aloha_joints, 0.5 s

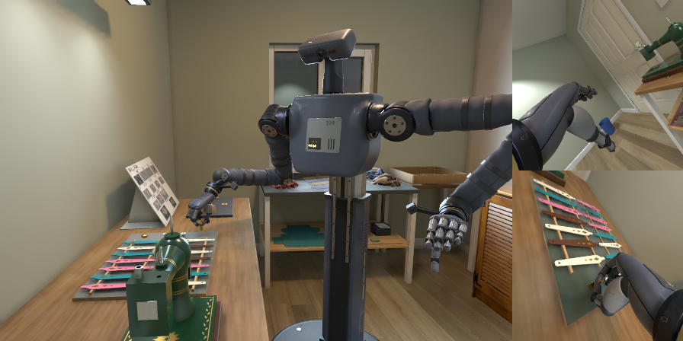R joints -42 14 40 128 48 -55 -19, 282 -434 46, 12 -1 -99, 99 -10 12, 0, tips 17 37 106, 19 52 108, 6 44 67, -10 41 59, -21 40 54. L joints -13 98 -66 132 -77 -77 145, 337 379 153, 72 0 -70, -70 0 -72, 96, tips 15 12 123, 21 -106 124, 4 -106 125, -13 -107 122, -28 -104 102. Torso joints 710. Base. Camera 1126 480 459, -79 -60 -16, -60 80 -1
[-0.234, 1.714, -1.146, 2.309, -1.343, -1.351, 2.523, 1.00, 0.015, 0.012, 0.123, 0.021, -0.106, 0.124, 0.004, -0.106, 0.125, -0.013, -0.107, 0.122, -0.028, -0.104, 0.102, -0.735, 0.236, 0.705, 2.226, 0.838, -0.958, -0.326, 0.00, 0.017, 0.037, 0.106, 0.019, 0.052, 0.108, 0.006, 0.044, 0.067, -0.010, 0.041, 0.059, -0.021, 0.040, 0.054, 0.710, 0.000, 0.000, 0.000]

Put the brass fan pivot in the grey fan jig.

[-0.234, 1.713, -1.146, 2.307, -1.342, -1.349, 2.524, 1.00, 0.015, 0.012, 0.123, 0.021, -0.106, 0.124, 0.004, -0.106, 0.125, -0.013, -0.107, 0.122, -0.028, -0.104, 0.102, -0.895, 0.239, 0.984, 2.259, 1.143, -1.058, -0.464, 0.00, 0.018, 0.042, 0.104, 0.020, 0.048, 0.106, 0.006, 0.045, 0.063, -0.010, 0.042, 0.057, -0.022, 0.041, 0.051, 0.710, 0.000, 0.000, 0.000]
